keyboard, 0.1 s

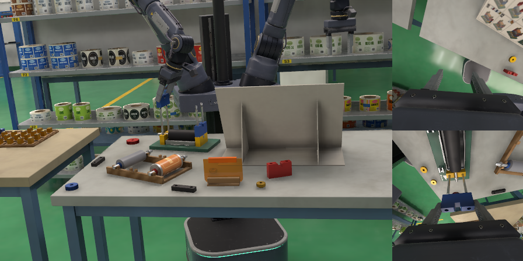R -157 361 1907, -41 89 18, -40 0 -92, 75. L 538 242 1933, 0 100 0, -99 0 -15, 70. Base. Camera 565, -2 26 97, 100 8 0

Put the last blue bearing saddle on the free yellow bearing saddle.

R> f6 x10
